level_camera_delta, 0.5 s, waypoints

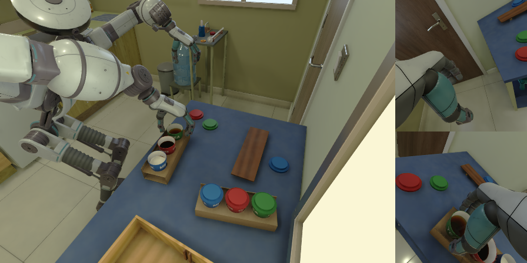R -109 553 625, -6 100 0, 100 6 -4, 81, tips 22 7 153, 30 109 155, 6 109 154. L -79 466 1087, 0 100 1, -98 0 18, 80, tips 21 -7 153, 30 -108 155, 6 -108 154. Camera 631, -2 67 74, 100 3 0

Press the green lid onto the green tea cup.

R500493500500500500501t500500500i500501500m500500500 L500500500500500500501t500501500i500500500m500500500
